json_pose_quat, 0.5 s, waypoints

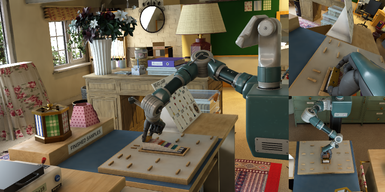R 580 -153 80, 36 -2 -93, -6 -100 0, 34, tips 15 13 124, 15 80 125, 7 45 63, -10 43 56, -22 42 51. Camera -43 1227 597, 40 -89 -21, -91 -40 -6
{"arm": {"position": [0.580, -0.153, 0.080], "rotation": [0.004, 0.983, -0.031, 0.184], "gripper": 0.034, "thumb": [0.015, 0.013, 0.124], "index": [0.015, 0.080, 0.125], "middle": [0.007, 0.045, 0.063], "ring": [-0.010, 0.043, 0.056], "little": [-0.022, 0.042, 0.051]}}

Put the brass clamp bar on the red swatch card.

{"arm": {"position": [0.580, -0.153, 0.081], "gripper": 0.042, "thumb": [0.015, 0.007, 0.124], "index": [0.015, 0.086, 0.125], "middle": [0.007, 0.044, 0.065], "ring": [-0.010, 0.042, 0.057], "little": [-0.021, 0.041, 0.052]}}
